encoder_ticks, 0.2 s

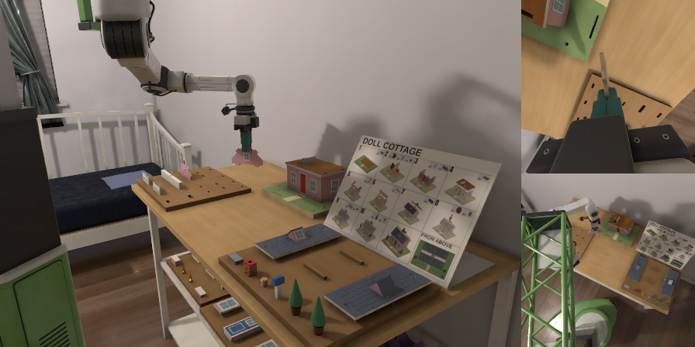R joints -37 70 98 105 -69 -88 16, 712 -141 990, -1 0 -100, -100 -6 1, 5. Torso joints 573. Base. Camera -511 -815 1314, 85 43 -29, 44 -90 -3
1631,2847,3169,3241,1263,1051,2232,5,573,0,0,2048

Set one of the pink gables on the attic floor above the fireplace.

1730,2831,3119,3191,1270,1023,2089,0,573,0,0,2048
